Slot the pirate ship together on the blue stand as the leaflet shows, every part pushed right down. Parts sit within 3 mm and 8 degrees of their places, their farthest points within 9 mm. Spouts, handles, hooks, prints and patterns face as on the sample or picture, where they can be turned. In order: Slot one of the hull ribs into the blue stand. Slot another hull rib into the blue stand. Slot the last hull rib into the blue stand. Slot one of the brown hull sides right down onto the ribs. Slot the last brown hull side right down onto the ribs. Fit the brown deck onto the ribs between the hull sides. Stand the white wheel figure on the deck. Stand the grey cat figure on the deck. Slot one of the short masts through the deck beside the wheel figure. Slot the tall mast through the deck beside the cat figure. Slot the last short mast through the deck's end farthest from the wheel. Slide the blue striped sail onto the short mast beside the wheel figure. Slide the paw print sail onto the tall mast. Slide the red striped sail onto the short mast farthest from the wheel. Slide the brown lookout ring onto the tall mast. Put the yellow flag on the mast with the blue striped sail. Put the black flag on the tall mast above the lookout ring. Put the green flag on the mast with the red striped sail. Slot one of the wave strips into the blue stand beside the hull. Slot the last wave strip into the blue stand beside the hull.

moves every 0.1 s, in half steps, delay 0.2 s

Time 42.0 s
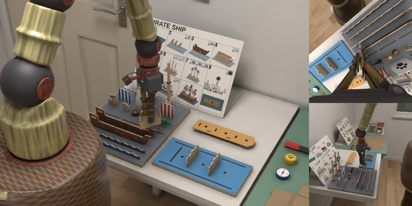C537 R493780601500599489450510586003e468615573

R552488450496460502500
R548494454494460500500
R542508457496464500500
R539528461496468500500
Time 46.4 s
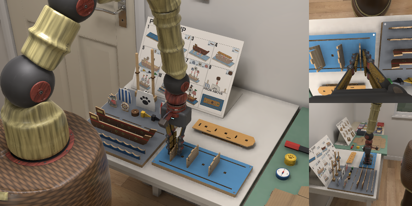C537 R513799582500600500413500550014e491628563

R500484498
R500466498
R500438500
R494416502500498500503
R483416511500492500500
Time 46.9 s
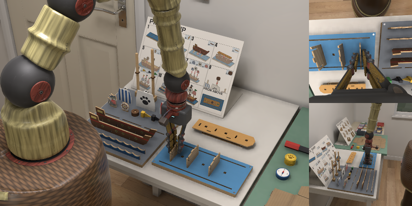C537 R513796582500600500413500550014e491626562

R468432519500484500500
R464460523500472502500
R464480527500464502500
R460498527498460502500
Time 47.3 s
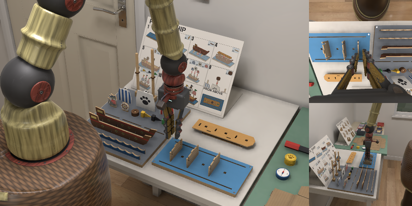C537 R510780584501600500411501545016e483613559

R455502530500460500500
R453506530500460500500
R451508530500460500500
R451510532500460500500
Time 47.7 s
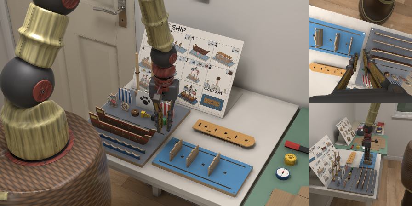C537 R502779590500600500402500519017e477611564

R451510532502460500500
R453508532502460500500
R453508530502460502500
R453508532500460502500
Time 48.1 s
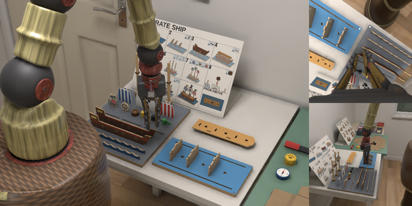C537 R492781598501600499400501491017e471613570

R453508532500460500500
R453508532502460500500
R451508532502460500500
R451508532502460502500
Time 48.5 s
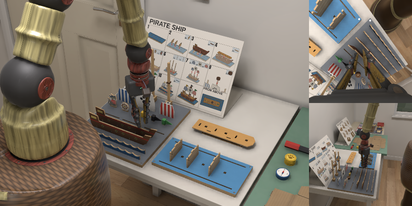C537 R482783605501600499407500462017e464615576

R453508532500460502500
R455508530500460500500
R458510529502460500500
R460510525502460500500
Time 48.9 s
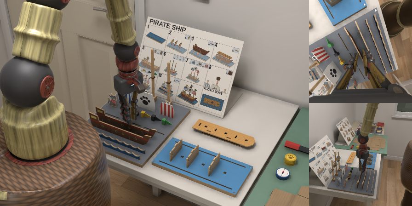C537 R472786612500600500422500437017e458617581

R464512521502462502500
R466520521500472502500
R470532520500482500500
R481534512
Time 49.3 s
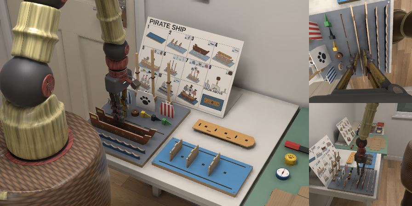C537 R464789618501600500443500418017e452620586

R492528503
R500514498
hold
hold
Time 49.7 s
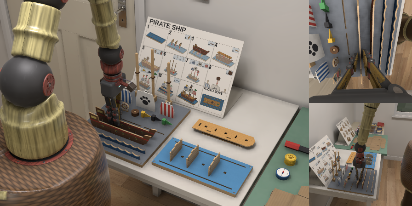C537 R460796621501600500450500413017e449626590

hold
R498496498500500500483
hold
hold
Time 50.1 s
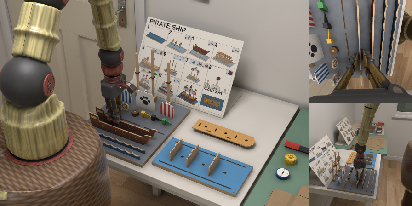C537 R460796621501600500450500414017e449627591

hold
hold
hold
hold
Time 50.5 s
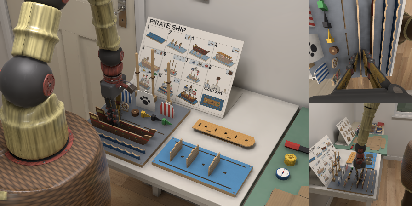C537 R460796621501600500450500414016e449627591

hold
R500494498
R500484498
R504468496
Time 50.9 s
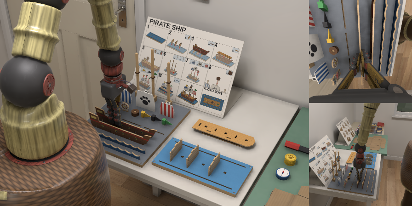C537 R460796621501600500450500414004e449627591

R517444487
R534426479
R561434463
R584456449
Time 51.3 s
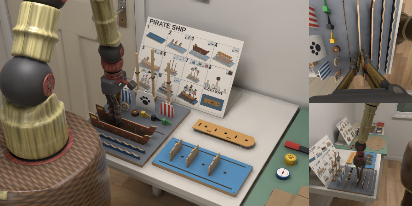C537 R461791620501600500450501414004e450622588

R599478440
R603486440
R601488440
R601488440
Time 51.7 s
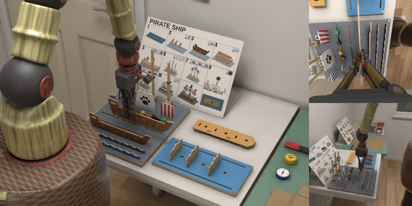C537 R477781612500600501450501414004e460614578

R601488438
R601488438
R603488438
R603488440
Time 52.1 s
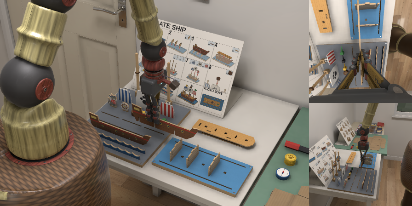C537 R498779600500600500450500414004e473612568

R603488442
R599494442498500500500
R582508451
R559524463
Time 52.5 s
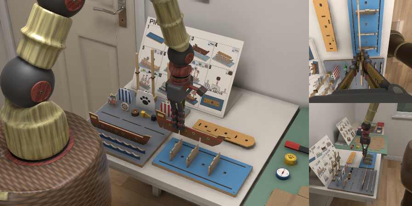C537 R519777588500600500450500414004e485613558

R532530481
R511528493
R498516500
hold
